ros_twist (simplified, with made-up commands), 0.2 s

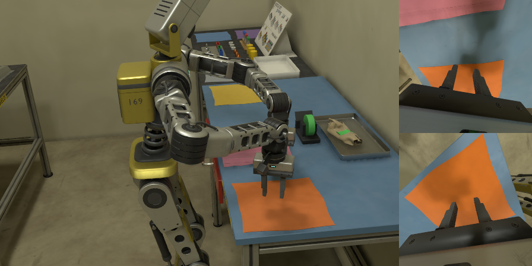R 325 -359 946, 1 4 -100, -93 36 1, 40. L 373 -186 941, -3 -9 -99, 94 -35 0, 36. Base. Camera 67 -1479 1713, 4 90 -44, 100 -7 -6

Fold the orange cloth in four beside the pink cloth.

right_twist: {linear: {x: 0.052, y: -0.159, z: -0.056}, angular: {x: -0.01, y: 0.00, z: 0.68}}
right_gripper: {position: 0.040}
left_twist: {linear: {x: -0.040, y: -0.053, z: -0.045}, angular: {x: 0.00, y: 0.00, z: 0.68}}
left_gripper: {position: 0.036}
cmd_vel: {linear: {x: 0.000, y: 0.000}, angular: {z: 0.00}}
